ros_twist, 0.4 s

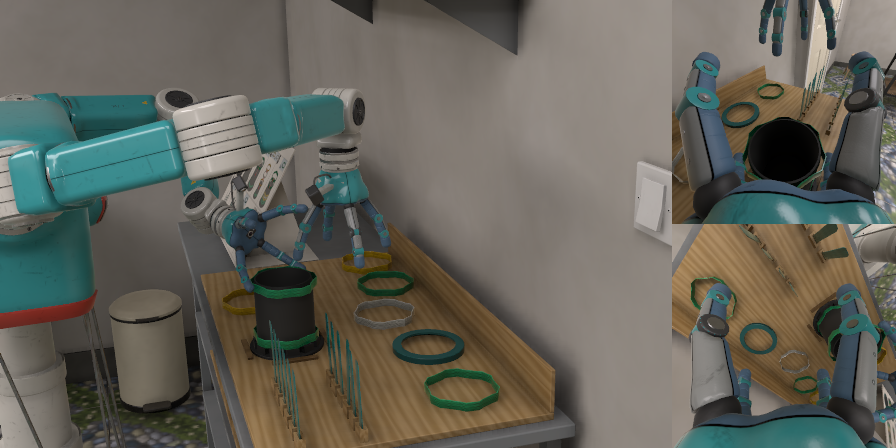R 494 -288 1057, 0 0 -100, 0 100 0, 126, tips 0 -73 123, 72 0 123, 0 72 123, -72 0 123. L 437 -115 1013, 41 -90 -14, -61 -38 69, 126, tips 0 81 118, 81 0 119, 0 -84 117, -84 0 117. Base. Camera 60 -1533 1492, 31 91 -29, 94 -34 -4

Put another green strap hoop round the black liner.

right_twist: {linear: {x: 0.000, y: 0.000, z: 0.000}, angular: {x: 0.00, y: 0.00, z: 0.00}}
right_gripper: {position: 0.126}
right_thumb: {thumb_x: 0.000, thumb_y: 0.000, thumb_z: 0.000}
right_index: {index_x: 0.000, index_y: 0.000, index_z: 0.000}
right_middle: {middle_x: 0.000, middle_y: 0.000, middle_z: 0.000}
right_ring: {ring_x: 0.000, ring_y: 0.000, ring_z: 0.000}
left_twist: {linear: {x: 0.002, y: 0.000, z: -0.135}, angular: {x: 0.00, y: 0.00, z: 0.00}}
left_gripper: {position: 0.126}
left_thumb: {thumb_x: 0.000, thumb_y: 0.000, thumb_z: 0.000}
left_index: {index_x: 0.000, index_y: 0.000, index_z: 0.000}
left_middle: {middle_x: 0.000, middle_y: 0.008, middle_z: 0.001}
left_ring: {ring_x: 0.008, ring_y: 0.000, ring_z: 0.001}
cmd_vel: {linear: {x: 0.000, y: 0.000}, angular: {z: 0.000}}
